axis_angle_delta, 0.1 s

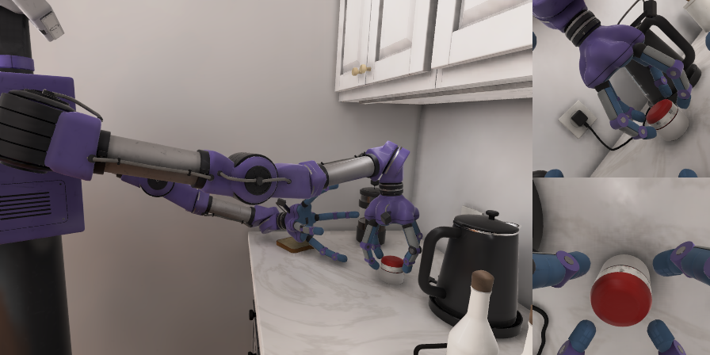R 806 -409 980, 6 -9 -99, 29 96 -7, 86, tips 0 -53 179, 53 0 179, 0 53 179, -53 1 179. L 763 -246 1046, 25 -95 20, -97 -26 0, 195, tips 0 110 179, 110 0 179, 0 -110 179, -109 0 179. Camera 30 -904 1350, 57 80 -18, 82 -57 3

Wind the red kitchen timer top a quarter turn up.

right position: -0.1 -0.1 1.2; rotation: -0.06 0.04 1.00 7.5; gripper: 8.6; thumb: 0.0 0.0 0.0; index: 0.0 0.0 0.0; middle: 0.0 0.0 0.0; ring: -0.1 0.0 0.0
left thumb: 0.0 0.0 0.0; index: 0.0 0.0 0.0; middle: 0.0 0.0 0.0; ring: 0.0 0.0 0.0
